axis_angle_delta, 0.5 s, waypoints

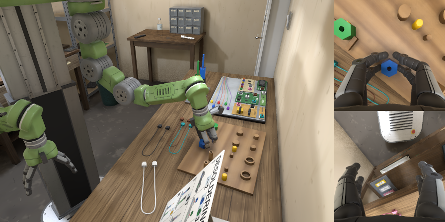R 272 -146 841, 0 0 -100, 9 100 0, 126, tips 18 -74 147, 18 74 147, -18 74 147, -18 -74 147. L 530 393 838, 13 23 -97, 87 -50 0, 8, tips 18 14 143, 18 -10 142, -18 -25 146, -18 26 146. Base. Camera 959 -232 1427, -63 58 -51, 69 72 -3

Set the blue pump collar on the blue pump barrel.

left position: -3.3 3.7 6.6; rotation: 0.01 -0.03 1.00 3.3; gripper: 2.8; thumb: 0.0 0.8 0.3; index: 0.0 -1.3 0.5; middle: 0.0 0.5 0.0; ring: 0.0 -0.7 0.0
base: 0.0 0.0 0.0
